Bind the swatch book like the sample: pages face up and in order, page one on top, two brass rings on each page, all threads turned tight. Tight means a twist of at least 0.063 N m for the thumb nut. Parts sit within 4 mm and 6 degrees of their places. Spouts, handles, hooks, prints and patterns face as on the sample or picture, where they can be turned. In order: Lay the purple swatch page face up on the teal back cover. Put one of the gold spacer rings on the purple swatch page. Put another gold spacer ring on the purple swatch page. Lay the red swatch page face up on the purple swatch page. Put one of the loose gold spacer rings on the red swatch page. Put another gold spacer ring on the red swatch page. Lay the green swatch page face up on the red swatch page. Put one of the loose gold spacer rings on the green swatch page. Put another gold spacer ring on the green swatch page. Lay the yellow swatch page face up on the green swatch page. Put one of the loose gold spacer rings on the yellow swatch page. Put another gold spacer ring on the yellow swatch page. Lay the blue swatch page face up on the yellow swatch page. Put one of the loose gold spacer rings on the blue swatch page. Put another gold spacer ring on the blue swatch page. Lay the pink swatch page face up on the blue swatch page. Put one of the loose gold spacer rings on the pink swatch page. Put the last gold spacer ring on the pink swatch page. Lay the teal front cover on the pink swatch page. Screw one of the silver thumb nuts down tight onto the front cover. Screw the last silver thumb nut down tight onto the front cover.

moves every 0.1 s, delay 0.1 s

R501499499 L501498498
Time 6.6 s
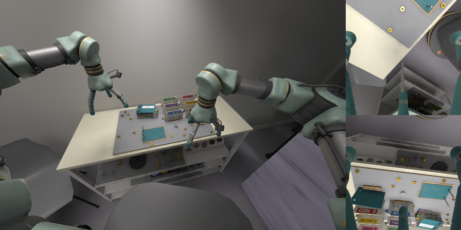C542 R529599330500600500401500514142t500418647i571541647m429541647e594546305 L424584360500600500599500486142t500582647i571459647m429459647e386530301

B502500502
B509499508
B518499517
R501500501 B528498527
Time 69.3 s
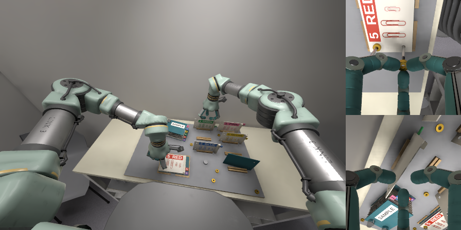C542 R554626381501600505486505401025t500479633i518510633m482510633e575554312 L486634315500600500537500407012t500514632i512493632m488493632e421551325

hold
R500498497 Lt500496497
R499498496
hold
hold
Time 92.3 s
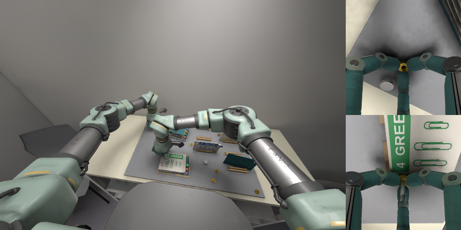C542 R488648329500600500438500421011t500486632i511507632m488507632e554569313 L468655387500600500588500452013t500514632i512493633m487493633e436577326

R501495499t500498500i502501500m498501500 Lt500499499i497502498m503501498
R502489499t500496500i503502500m496502500 Lt500498498i495503496m505503496
R505474500500499500500i503502500
R510460501500498500500i503502500m498502500 L501498498m504502497
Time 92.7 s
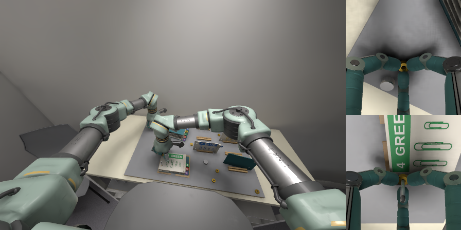C542 R488648329500600500438500421015t500484632i513507632m486507632e554569313 L468655387500600500588500452012t500514632i512494633m488493632e436577326

R523450504501496500500 L501492497
R538450507501494499500t500497501i503502501m498502501 L501482497
R553459510501493499500 L502465493500501501500i496502498
R563470512501491499500m498501500 L503452486500503501500i497501498m503502498
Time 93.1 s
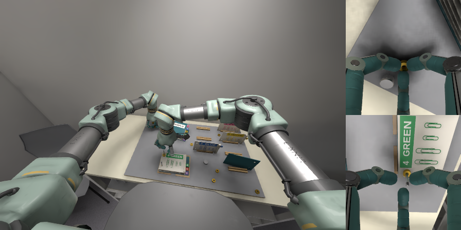C542 R495633331500600501442501419022t500481632i516509632m484509632e560559314 L468653387500600500588500452012t500514632i511494632m488493632e435577326

R569481513501490500500 L507455468500508500500
R571489514501490500500 L511466451500513500500
R572494514501490500500 L515479437500517500500i497502498
R572496514501490499500 L517487430500519500500t500497498i496502498m504503498
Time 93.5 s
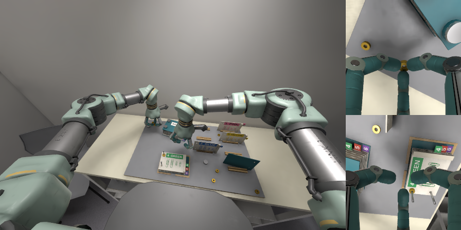C542 R516627336500600502450502413025t500479633i517510633m482510632e577552311 L470641378500600500583501445012t500514632i511494632m488493632e425568326

R573497515501489499500 L517490427500520500500m504503497
R573497515501489499500 L518492426499520500500i496503497
R573498515501489499500 L518492427499520500500
R573498515501490499500 L518492427499520500500e493501497
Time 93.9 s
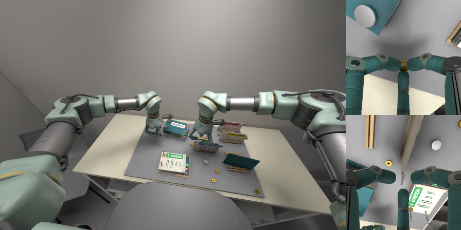C542 R538627341500600503461503408025t500479633i517510633m482510632e594549305 L476638356499600501570501429011t500514632i511494632m488493632e415566323

R573498515501490499500 L517492427499520500500
R572497515501490499500 L517493427499520500500i497502498m503503498
R572497514501489499500 L517493429499519500500m502503498
R572497515501489499500 L516493433499518500500
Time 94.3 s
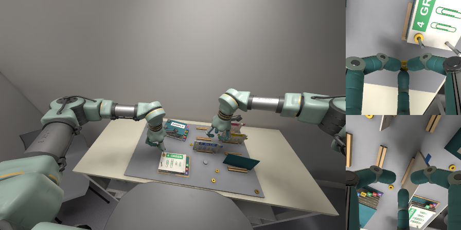C542 R561627346501600504471504404025t500479633i517510633m482510632e607548297 L481636334500600501553501415011t500514632i511494632m488493632e412565322

R571497514501490499500 L513494445500515500500
R567497514501490499500 L510495459500511500500m503502498
R555497511501492499500 L505497475500507500500
R541498508501494499500
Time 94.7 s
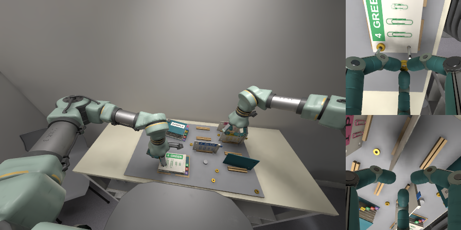C542 R582626351501600505482505402025t500479633i517510633m482510632e615548290 L485634317500600501539501408011t500514632i511494632m487494632e416565324

R524498504
R511498502501498500500
hold
hold
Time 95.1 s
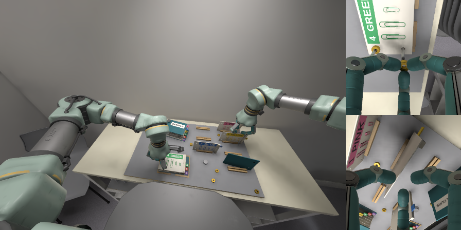C542 R591626353501600505486506401025t500479633i517510633m482510632e618548288 L485634315499600501537501407012t500514632i511494632m487494632e417565324

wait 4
R498498499 L499499500
R497498499
hold
L499499499
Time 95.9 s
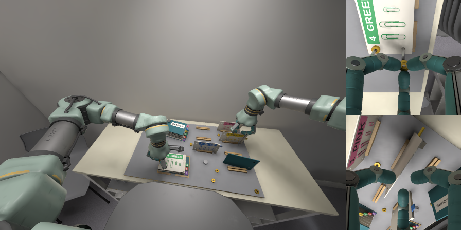C542 R590626353501600506486506401025t500479633i517510633m482510632e618548287 L485634315500600501537501407012t500514632i511494632m487494632e417565324

Li498502499
hold
L499499499
hold
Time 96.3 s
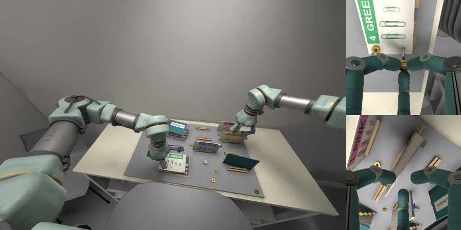C542 R590626353501600506486506401025t500479633i517510633m482510632e618548288 L485634315500600501537501407011t500514632i511494633m487494632e417565324

L499501499
L499504499
L499506499
L499507500
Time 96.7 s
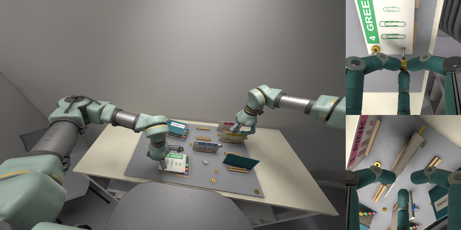C542 R590626353501600506486506401025t500479633i517510633m482510632e618548288 L485635315500600501537501407011t500514632i512494633m487494632e417566324

L500507500
L500507499
L500507499
L500507499m503501498
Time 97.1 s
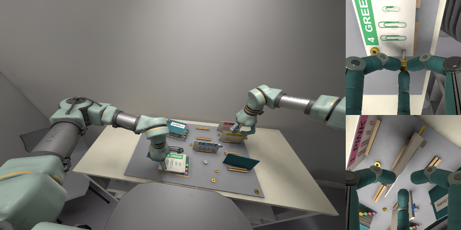C542 R590626353501600506486506401025t500479633i517510633m482510632e618548288 L485637316499600501537501407011t500514632i512494633m487494632e417567324

L499507499
L499507499
L499506499
L499505499
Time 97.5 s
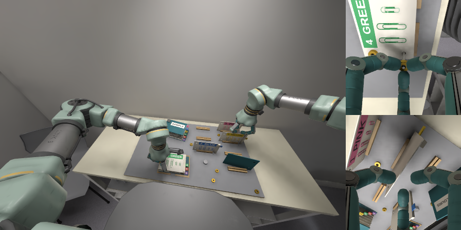C542 R590626353501600506486506401025t500479633i517510633m482510632e618548288 L485640315500600501537501407011t500514632i512494633m488494632e417569324

Li497502497
hold
hold
hold
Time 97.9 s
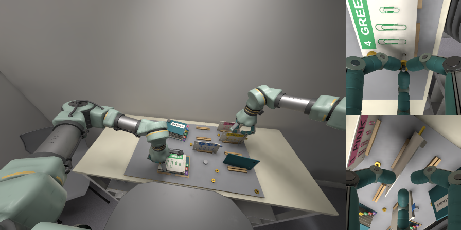C542 R590626353501600506486506401025t500479633i517510633m482510632e618548288 L485641315499600501537501407011t500514632i512494633m488494632e417570324

R499505499 L500502499t500497498i495503497m504502498
R499512499 L500507499t500492495i489507492m510505493
R499519499500500499500 L500514499t500488491i484510486m516508488
R500523500t500505500i496498500m503498501 L499519499t500487491i483510485m517509487
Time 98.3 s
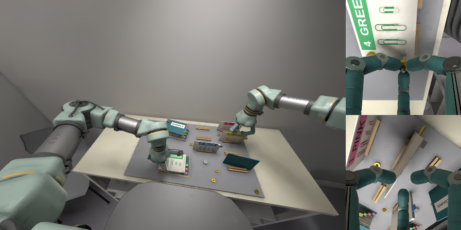C542 R590627354501600506486506401025t500479633i517510633m482510632e618549288 L485642315499600501537501407011t500514632i512494633m488494632e417570324

R500522501t500506500i496497500m504498501 L499519499
R500519501i495497500m504498500 L499516499t500490493i486508489m513507490
R500512501500500500500t500505500i495497500m505497500 Lt500497498i495503497m505503497
R499506500t500504500i495497500m505497500 L500502499t500501500i501500500m499500500
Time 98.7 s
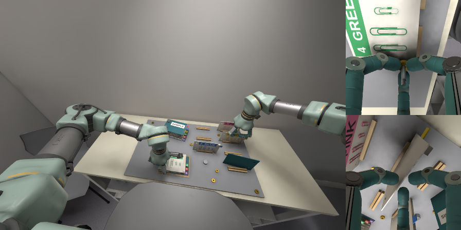C542 R590635354501600505486506401016t500484633i514508633m485509633e617553289 L485648315499600500537501407011t500513632i512494633m488494632e418574323

Rt500504500i495497500m505497500 L499496499t500503500i502499500m498499500
Rt500505500i495497500m505497500 L500489499500500499500t500504500i503498500m497498500
Rt500505499i495497499m505497499 L500476501499499495500i504497500m497498500
Rt500500499i495497499m505497499 L501465502498499489500m498498500e476492492
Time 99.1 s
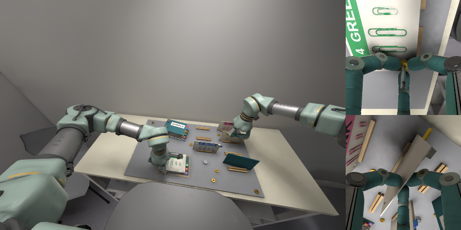C542 R590637354501600505486506401005t500489633i509505633m490505633e617554289 L485648315500600501537501407015t500516632i513493633m486493632e417574323

Rt500504496i494496495m506497495 L501463503497498483500t500501500
R499498499t500511491i486491486m514492487 L502468504496498478500t500503500i503498500m498498500
R499492498t500518485i480488477m521488477 L502475505496497476500
R499484498t500519485i478487475m521487476 L502480505496497474500
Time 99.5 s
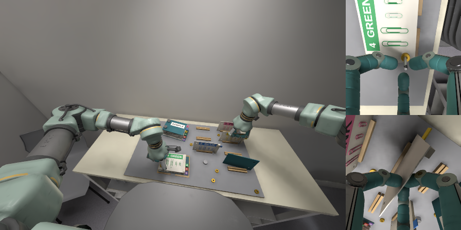C542 R590637354501600505486506401000t500490632i506504632m494504632e617555289 L486638316514599498538493408021t500518632i516491633m484491632e408573320

R499471498i478486476m521487477 L503483505496497474500
R498459497499500500500t500518486 L503485505495497474500
R491446496497500500500m521486477 L503486505495497474500
R483439492494500501500 L503487506494497474500
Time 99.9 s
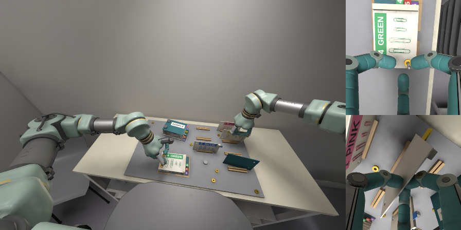C542 R590632354501600505486506401000t500491632i505505632m495505631e618551289 L488633318537593495537480409025t500521632i518490633m483490632e395577311

R468442488490500502500 L503488506495498473500
R455451483485500502500 L503488506494498473500
R444466479481500503500 L504488506494498473500
R437479476479500503500 L504488506494498474500
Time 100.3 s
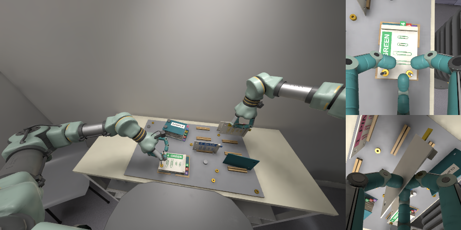C542 R583613351500600497486497401000t500491632i505505632m495505632e614540291 L490629320565576490530463412025t500521632i518490633m483490632e386583302

R433491474478500503500 L505489506494498474500
R432497473478500503500 L504489505494498474500
R432501473477500503500 L505489505494498474500
R432502473477500504500 L505488505494498474500
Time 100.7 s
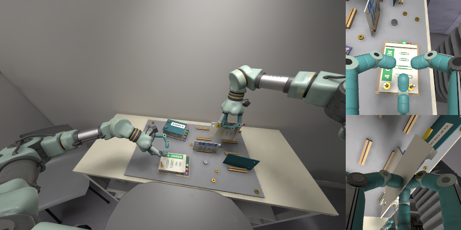C542 R563608343497597474487474404000t500491632i505505632m495505632e602537299 L492625322583554487519450416025t500521632i518490633m483490632e383589294

R431503473477500504500t500517487i478485475 L506488505494498474500
R432503473477501504500 L506488505493498474500
R433504473478501503500 L506489505493499474500
R437503474479501503500 L506489504494499475500
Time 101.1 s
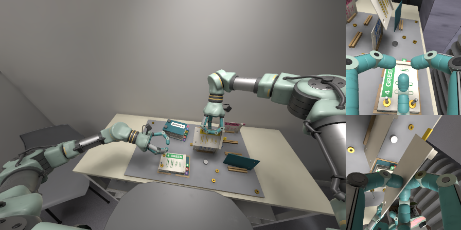C542 R541609334494587451488451414000t500491632i505505632m495505632e586541307 L494621324595528486506441420025t500521632i518490633m483490632e383598288

R448502478483500503500 L505491503495499479500
R461501483487500503500 L504492502496499484500
R478500489492500502500
L502497500499500495500
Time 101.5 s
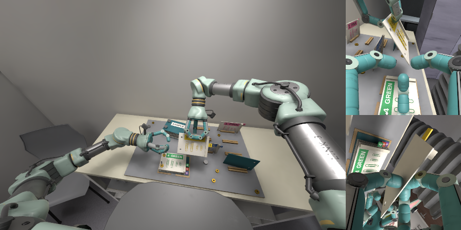C542 R524610327491575435489434426000t500491632i505505632m495505632e573547312 L496617325599504486492436424025t500521632i518490633m483490632e388609284

Ri478485474
R500499498
hold
hold
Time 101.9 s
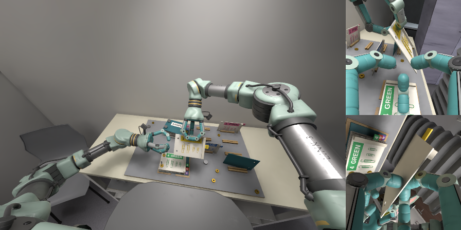C542 R521610326491573432490431428000t500491632i505505632m495505632e570549313 L496617326599499486489436424025t500521632i518490633m483490632e389611283

hold
hold
R503499498 L503498498
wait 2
R502499498 L502499498
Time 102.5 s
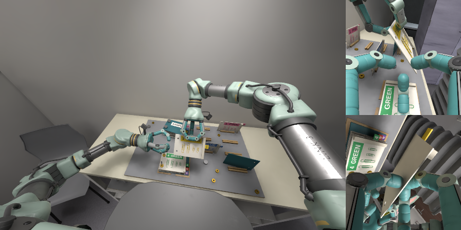C542 R521610326491573432490431428000t500491632i505505632m495505632e570549313 L496617325599499486489436424025t500521632i518490633m483490632e389611283

Rt500517488i478485473
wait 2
L506498499500500501500
L511497499500501502500
L517497498
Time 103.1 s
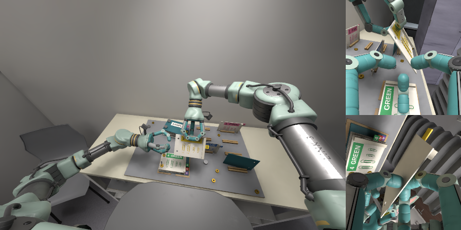C542 R521610326491573432490431428000t500491632i505505632m495505632e570549313 L497617325599499486489435424025t500521632i518490633m483490632e389611283

L521497497t500495500i496502500m503502500
L521497496m504502500
L518497496t500495500i496502500
Rt500516488i478485471 L512498496t500496500i495502500m504502500
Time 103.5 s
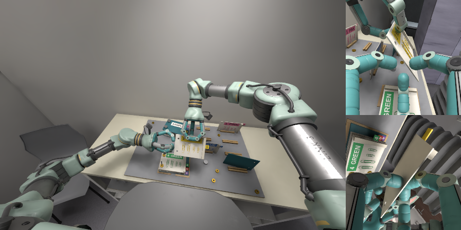C542 R521610326491573432490431428000t500491632i505505632m495505632e570549313 L502616325599501485489435425020t500517632i516491633m484491632e392612286

L507498498i496502500m504502500
Lt500497500i496503500m504502500
L502498499t500496500i496503500m504502500
Li496503500m504503500
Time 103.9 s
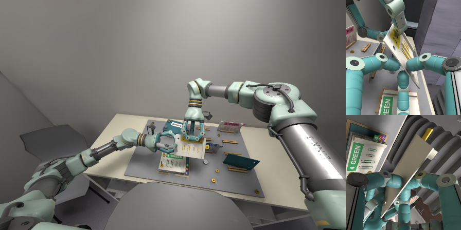C542 R521610326491573432490431428000t500491632i505505632m495505632e570549313 L505616324599501485489435425010t500513632i511493633m489493632e394612287

Lt500496500i495502500m504503500
Lt500501500i500500499m504503500
Lm505503500
Rt500512492i482487479m517489483 Lt500496497i494504495m506503495
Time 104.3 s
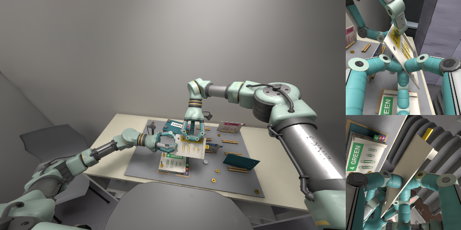C542 R521610326491573432490431428000t500491632i505505632m495505632e570549313 L505616324599501485489435425003t500510633i508495633m492495633e394612287

Rt500504497i493495494m506496495 Lt500487492i484510487m513508487
R501498499t500499500i501500500m499500500 Lt500481486i477513478m520512477
Rt500498500i502501500m498501500 Lt500482486i477514477m521513476
R501497501t500496500i503502500m497502500 Lt500482486
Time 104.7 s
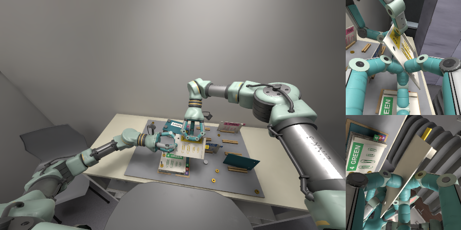C542 R521610326491573432490431428000t500491632i506505632m494505632e570549313 L505616324599501485489435425000t500509632i506495631m495496632e394612287

R502492505t500496500i503502500m497502500 Li478514476m521514476
R503484510501500499500t500490500i510505500m491505500 Lt500482485
R504468514503502498500t500492500i509504500m491504500
R506456513507505495500 L500499499499500501500
